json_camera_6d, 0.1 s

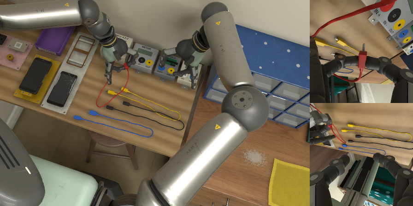R 52 -119 1040, -55 41 73, 80 49 34, 40, tips 0 -30 145, 23 103 129, 0 28 146, -23 103 129. L -107 -134 1155, 32 52 80, 89 -46 -6, 6, tips 0 14 127, 23 -84 143, 0 -10 130, -23 -83 143. Base. Camera 1126, 9 -37 -92
{"right": {"position": [0.052, -0.119, 1.040], "rotation": [0.222, -0.769, 0.600, 0.803, 0.493, 0.335], "gripper": 0.040, "thumb": [0.000, -0.030, 0.145], "index": [0.023, 0.103, 0.129], "middle": [0.000, 0.028, 0.146], "ring": [-0.023, 0.103, 0.129]}, "left": {"position": [-0.107, -0.134, 1.155], "rotation": [-0.334, -0.725, 0.602, 0.888, -0.456, -0.057], "gripper": 0.006, "thumb": [0.000, 0.014, 0.127], "index": [0.023, -0.084, 0.143], "middle": [0.000, -0.010, 0.130], "ring": [-0.023, -0.083, 0.143]}, "base": [0.000, 0.000, 0.000]}

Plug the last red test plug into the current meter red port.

{"right": {"position": [0.037, -0.124, 1.040], "rotation": [0.221, -0.769, 0.599, 0.803, 0.492, 0.335], "gripper": 0.041, "thumb": [0.000, -0.030, 0.145], "index": [0.023, 0.102, 0.129], "middle": [0.000, 0.029, 0.147], "ring": [-0.023, 0.102, 0.129]}, "left": {"position": [-0.115, -0.134, 1.137], "rotation": [-0.436, -0.558, 0.706, 0.759, -0.650, -0.046], "gripper": 0.000, "thumb": [0.000, 0.003, 0.121], "index": [0.023, -0.089, 0.140], "middle": [0.000, 0.009, 0.118], "ring": [-0.023, -0.078, 0.145]}, "base": [0.000, 0.000, 0.000]}
